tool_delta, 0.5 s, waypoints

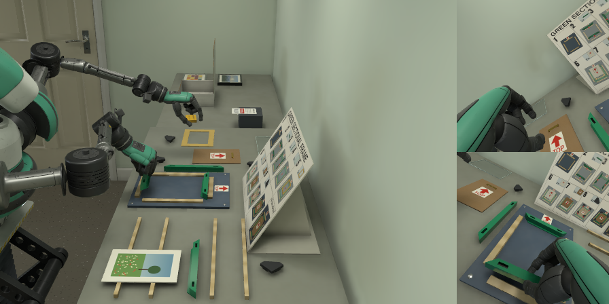R -256 696 1375, -5 96 26, 100 5 0, 3, tips 15 34 124, 16 59 126, 6 45 63, -10 43 56, -22 41 51. L -111 599 1600, 47 88 2, -88 47 -4, 16, tips 15 -25 124, 15 -68 125, 7 -43 74, -10 -41 66, -22 -39 60. Base. Camera 760, 1 41 91, 100 -2 0

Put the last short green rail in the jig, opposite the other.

R497498515501499501497t502517494i503484494m500500500r500500500l500500500 L500499500500500500501t500500500i501500500m500500500r500500500l500500500 B500500500
